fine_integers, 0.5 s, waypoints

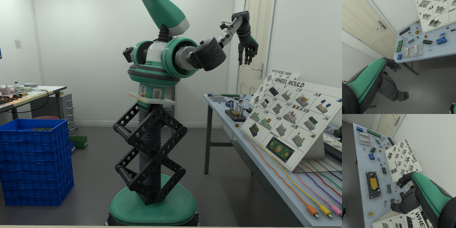R 335 -345 1125, 0 0 -100, 97 26 0, 55, tips 15 12 125, 23 81 125, 7 82 126, -10 40 66, -21 39 59. L 379 288 1082, 0 0 -100, -100 1 0, 72, tips 15 -3 124, 24 -89 126, 6 -91 125, -10 -40 66, -21 -39 60. Base. Camera -584 -1163 1164, 50 83 -26, 86 -51 2
33476,-34531,112503,19113,24878,21,5460,1490,1179,12456,2334,8109,12544,679,8170,12562,-1024,4023,6602,-2122,3925,5941,37853,28784,108172,22078,-22318,-10,7170,1515,-322,12432,2366,-8932,12551,584,-9051,12528,-1004,-3997,6610,-2116,-3914,5994,0,0,0

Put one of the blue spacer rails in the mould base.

33488,-34556,112487,19115,24887,26,5459,1496,1185,12458,2331,8106,12547,676,8173,12558,-1032,4026,6579,-2087,3930,5943,46706,15125,98675,27202,-15820,78,7040,1510,-349,12427,2368,-8983,12552,587,-8963,12529,-1067,-3976,6612,-2079,-3914,5994,11,-5,5
